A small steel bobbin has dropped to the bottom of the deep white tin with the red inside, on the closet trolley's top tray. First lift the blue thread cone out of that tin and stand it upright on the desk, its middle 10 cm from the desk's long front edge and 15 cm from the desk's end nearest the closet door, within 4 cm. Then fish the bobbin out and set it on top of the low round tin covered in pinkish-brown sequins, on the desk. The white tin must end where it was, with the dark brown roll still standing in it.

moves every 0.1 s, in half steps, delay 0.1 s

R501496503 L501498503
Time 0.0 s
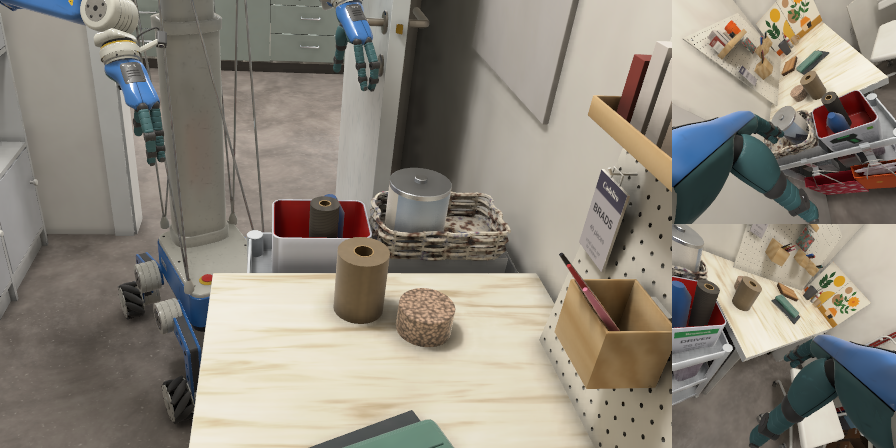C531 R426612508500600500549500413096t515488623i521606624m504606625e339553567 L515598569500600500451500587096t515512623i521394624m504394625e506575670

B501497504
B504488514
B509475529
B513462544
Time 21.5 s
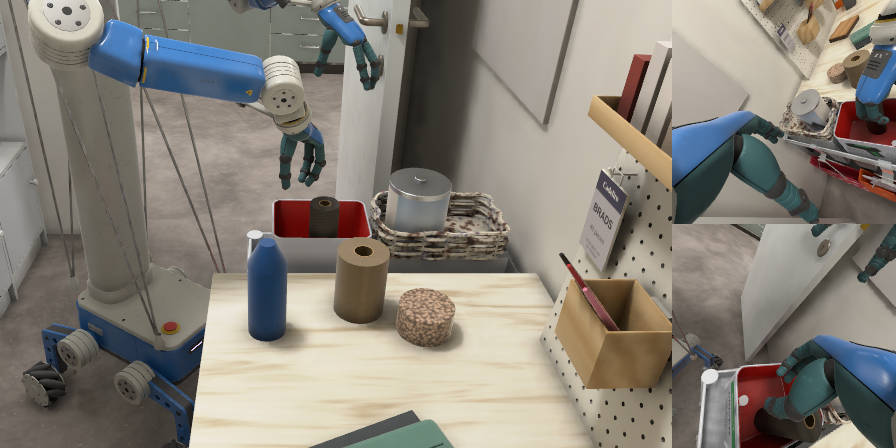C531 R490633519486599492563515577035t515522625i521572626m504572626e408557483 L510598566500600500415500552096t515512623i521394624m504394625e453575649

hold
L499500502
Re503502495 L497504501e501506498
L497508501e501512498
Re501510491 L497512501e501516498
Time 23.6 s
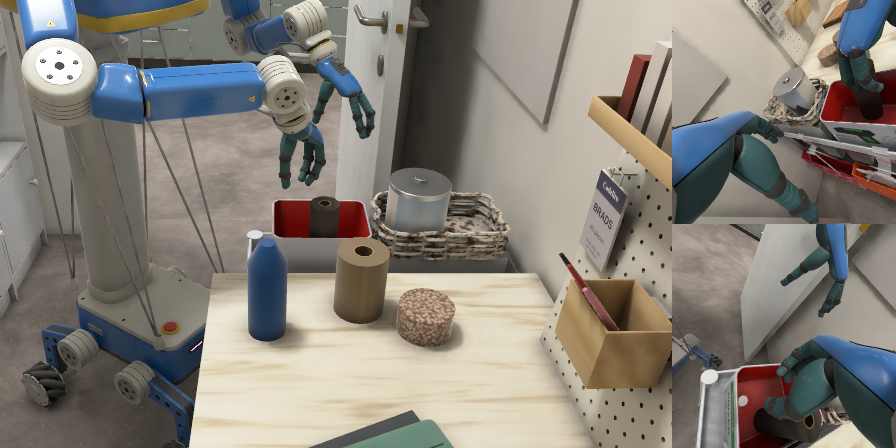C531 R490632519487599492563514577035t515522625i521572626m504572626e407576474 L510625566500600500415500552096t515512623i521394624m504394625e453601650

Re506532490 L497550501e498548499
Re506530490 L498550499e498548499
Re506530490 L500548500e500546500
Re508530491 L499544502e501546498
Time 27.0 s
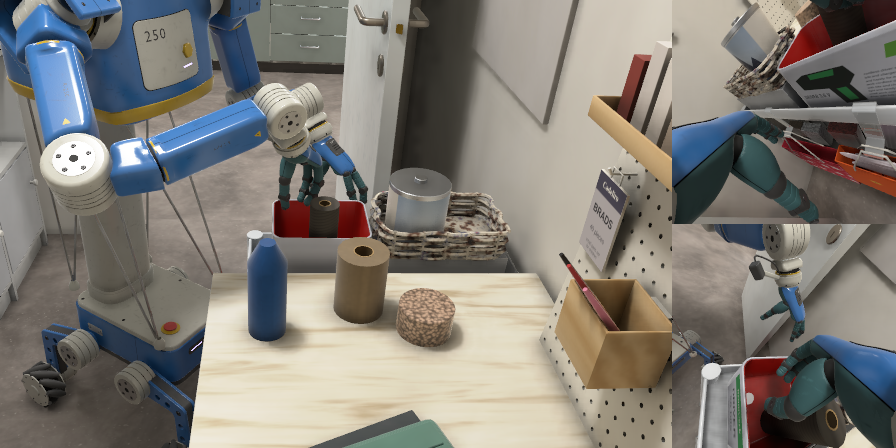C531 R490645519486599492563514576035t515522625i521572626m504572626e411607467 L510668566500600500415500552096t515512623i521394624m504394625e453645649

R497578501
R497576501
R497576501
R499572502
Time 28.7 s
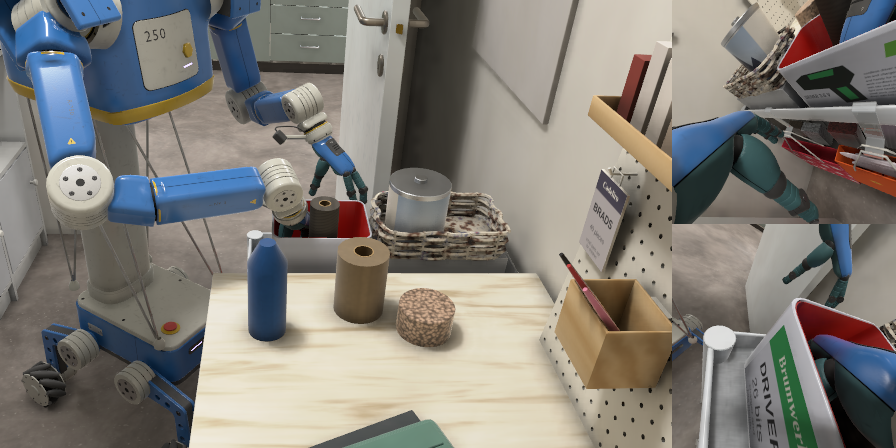C531 R490679519486599492563515576032t515524624i521570625m504571625e407620475 L510668566500600500415500552096t515512623i521394624m504394625e453645649

Rt500507499i500495499m500498500
R497504498t501510498i500494499m500498500
Rt500505499i500497499
Rt500505499i500496499m500498500
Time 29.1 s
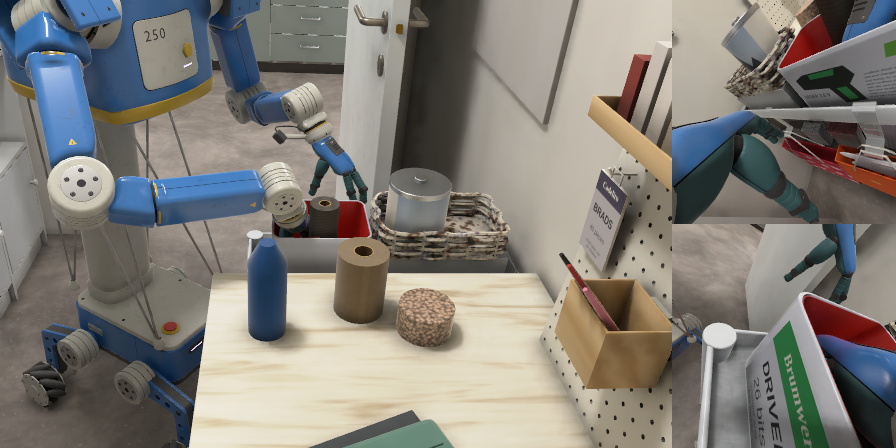C531 R490680520486599492563515577021t515530623i521565624m504568624e407621475 L510668566500600500415500552096t515512623i521394624m504394625e453645649

hold
Rt501506499i500495500
Rm500499501
Ri500495499m500498500
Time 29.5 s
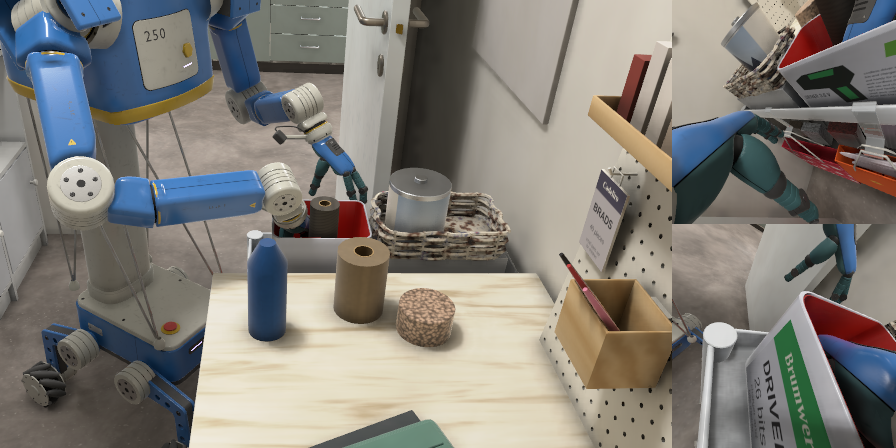C531 R490680520486599492563515577019t515531623i521565624m504566624e407621475 L510668566500600500415500552096t515512623i521394624m504394625e453645649

Rt501507499i500494499
Rm500498500
R497492498t501508498
R497476498i499493498m500498500
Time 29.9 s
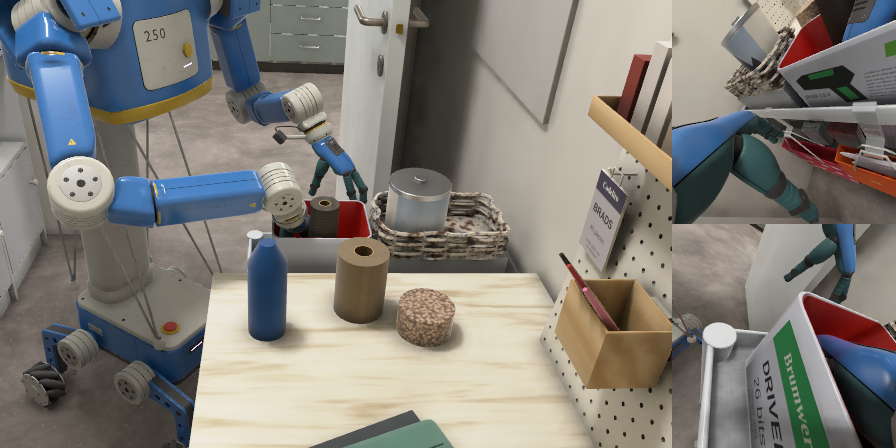C531 R490680520486599492563515577018t515531624i521564625m504564624e407621475 L510668566500600500415500552096t515512623i521394624m504394625e453645649

R498452499
R500434500
R499426502
R499424502
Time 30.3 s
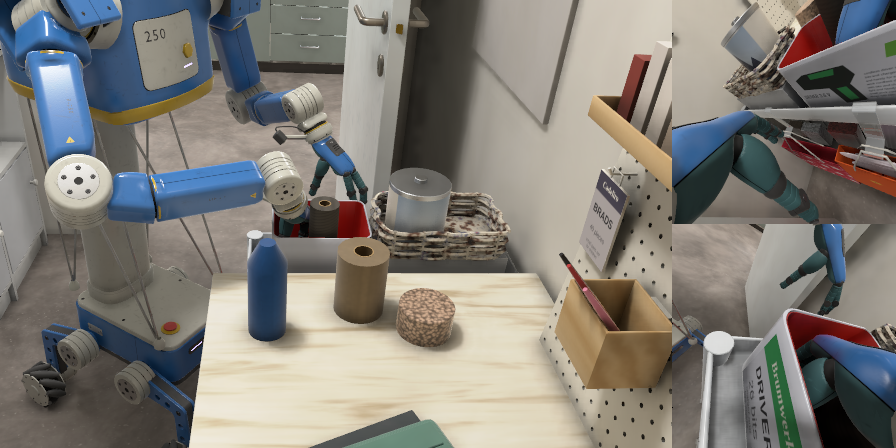C531 R490673519486599492563515576018t515531624i521564625m504563625e407618473 L510668566500600500415500552096t515512623i521394624m504394625e453645649

R500420500
R500414500
R500404500
R497396501
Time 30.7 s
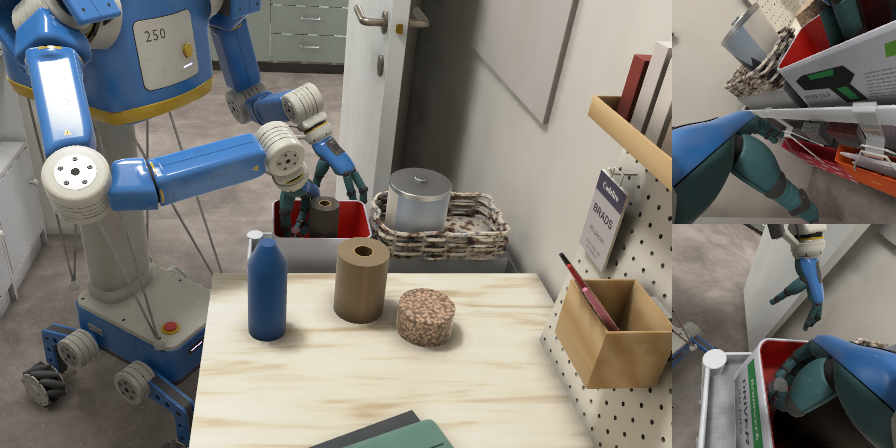C531 R490658519486599492563515576018t515531624i521564625m504563625e409613470 L510668566500600500415500552096t515512623i521394624m504394625e453645649

R499394502
R499398502
R500416500
R498438499
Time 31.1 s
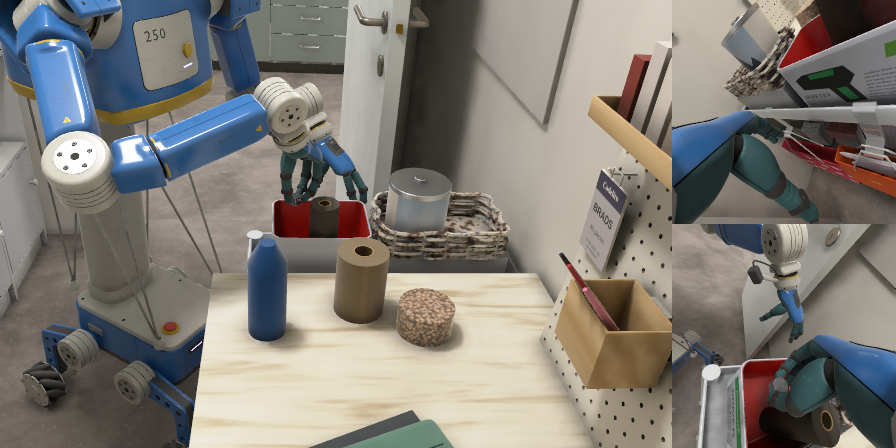C531 R490641519486599492563515576018t515531624i521564625m504563624e413606466 L510668566500600500415500552096t515512623i521394624m504394625e453645649

R499462502
hold
R499492502
hold
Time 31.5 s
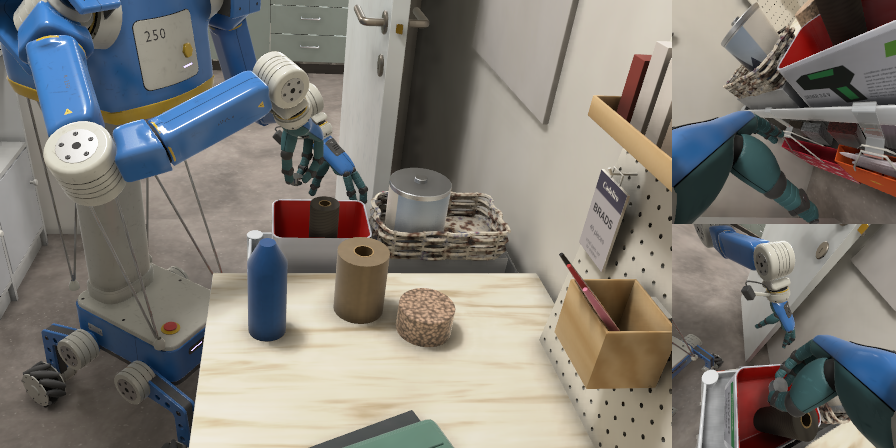C531 R490630519486599492563515576018t515531624i521564625m504563624e415602465 L510668566500600500415500552096t515512623i521394624m504394625e453645649

hold
R504482493500506500500
R512466484500512500500
R528466466499522497500
R539480451499532497500
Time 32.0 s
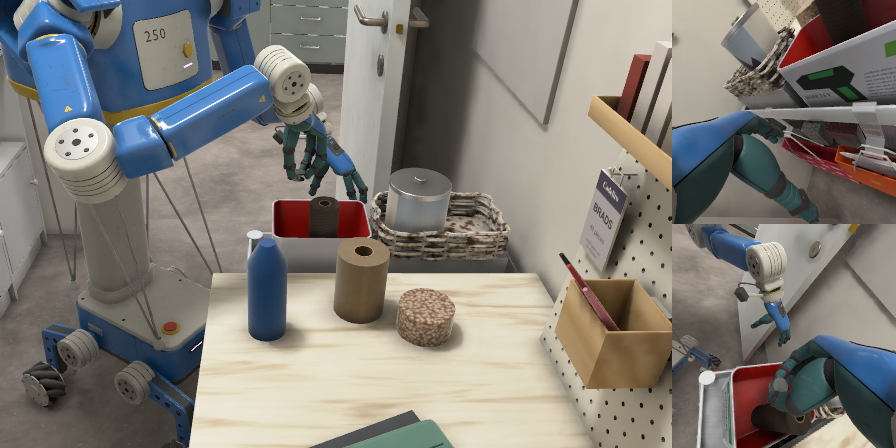C531 R491627517486599493566515573018t515531624i521564625m504563624e415600465 L510668566500600500415500552096t515512623i521394624m504394625e453645649

R548492440501538498500
R553494436501542498500
R553496436499542497500
R553496436499542497500
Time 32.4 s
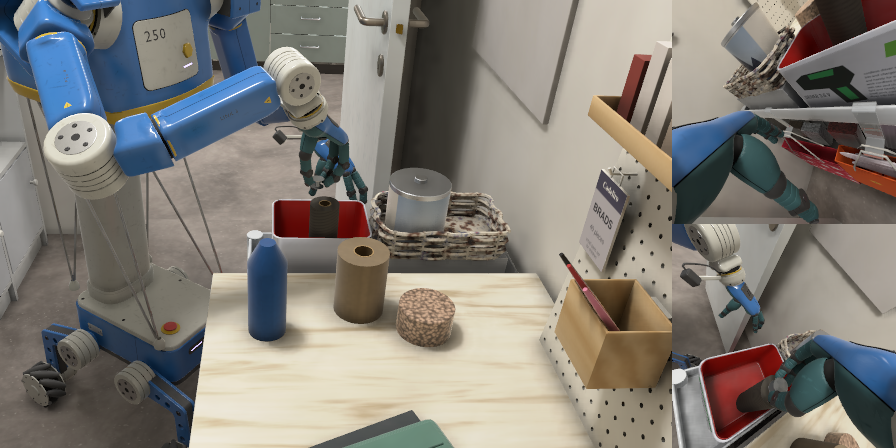C531 R501625506485599497583514554018t515531624i521564625m504563624e416598464 L510668566500600500415500552096t515512623i521394624m504394625e453645649

R551496435499540497500
R551496435499540497500
R550496437499542497500
R552496438499542497500
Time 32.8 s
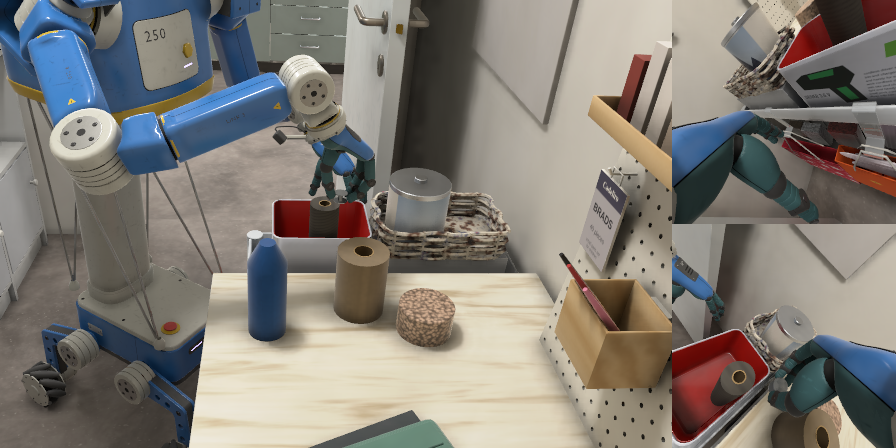C531 R511625493486599501594513530018t515531624i521564625m504563624e419596464 L510668566500600500415500552096t515512623i521394624m504394625e453645649

R552496438499542497500
R552498438498542496500
R552496438498542496500
R552496438498540496500
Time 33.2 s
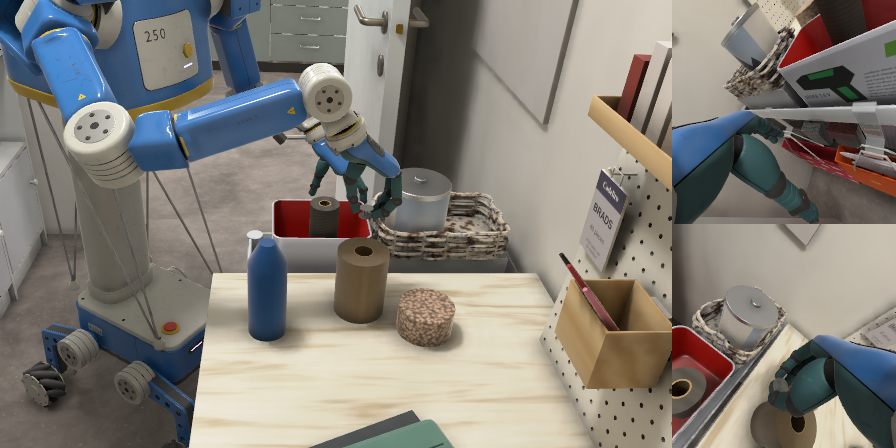C531 R522625481488599504599512502018t515531624i521564625m504563624e423594466 L510668566500600500415500552096t515512623i521394624m504394625e453645649

R550496437498540499500
R550496437498542499500
R553496436499542497500
R552498438498542496500
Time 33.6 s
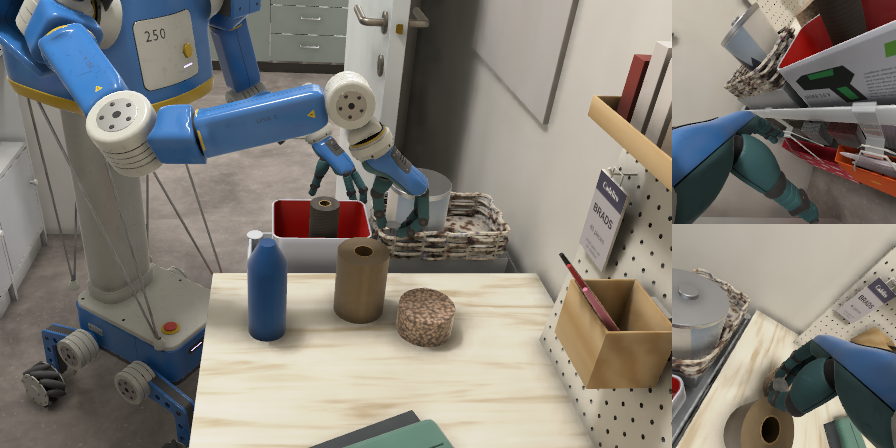C531 R532625469490599507596511476018t515531624i521564625m504563624e430591469 L510668566500600500415500552096t515512623i521394624m504394625e453645649

R552508438497542498500
R551522440497540498500
R543548449497534498500i500492498
R531570460497528498500
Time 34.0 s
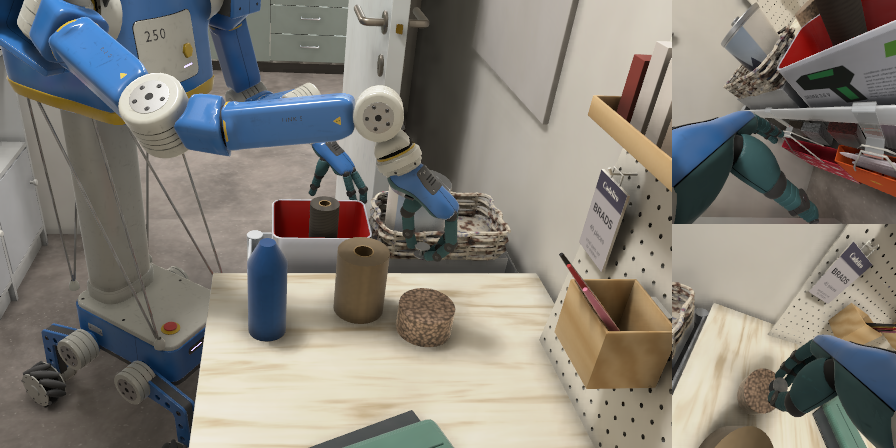C531 R542628457493599508586510451018t515531624i521564625m504563624e440586476 L510668566500600500415500552096t515512623i521394624m504394625e453645649

R516570477498516499500
R506554490
R501528498
hold
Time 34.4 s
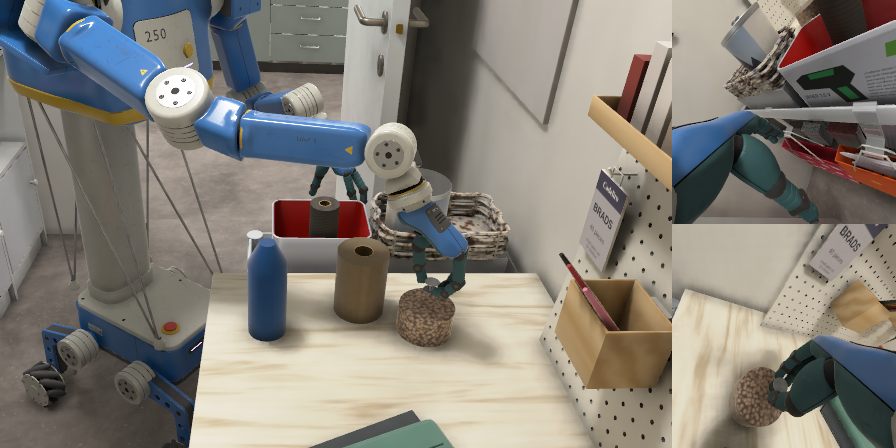C531 R546640453494599508581509442018t515531624i521564625m504563624e447586483 L510668566500600500415500552096t515512623i521394624m504394625e453645649

hold
hold
R496510502
R496522502
R496530502
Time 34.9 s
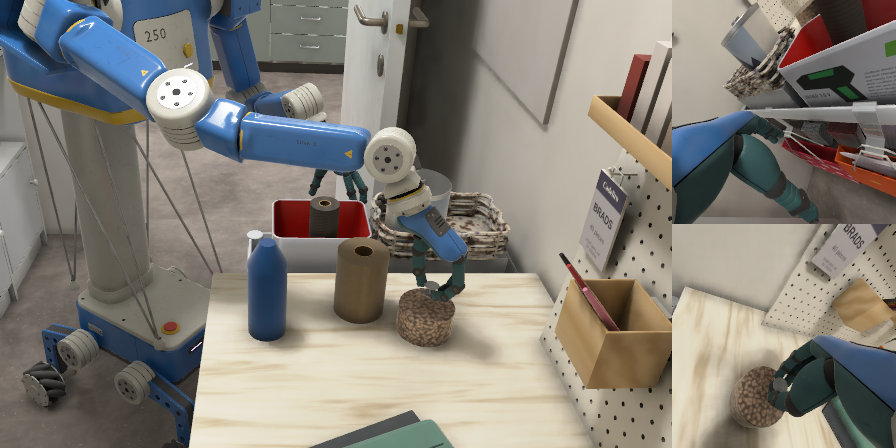C531 R546641453495600508581509442018t515531624i521564625m504563624e448587484 L510668566500600500415500552096t515512623i521394624m504394625e453645649

R497526501
R497522501
R496516502
hold
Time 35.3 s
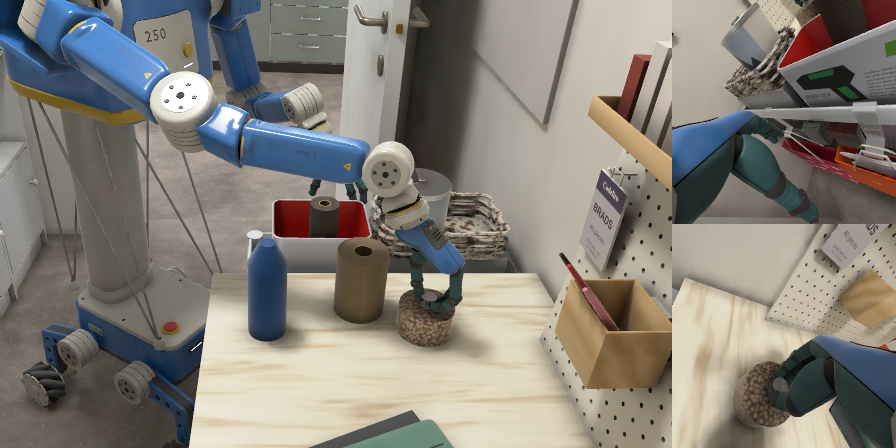C531 R546647453494600508581509442017t515531624i521564625m504563625e448588486 L510668566500600500415500552096t515512623i521394624m504394625e453645649

Rt502509498
R497506501500502500500
hold
R496504502500500500500
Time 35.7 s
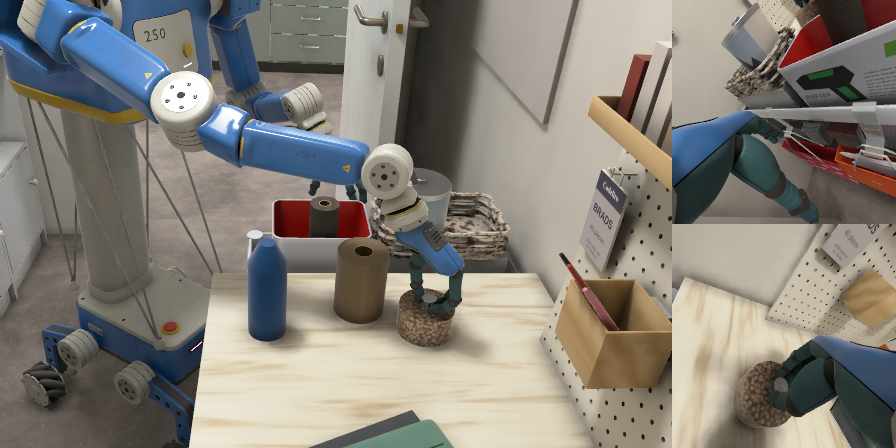C531 R546648453495600508581508442017t515531624i521563625m504563624e449588486 L510668566500600500415500552096t515512623i521394624m504394625e453645649

hold
hold
hold
Rt501504499i500496499
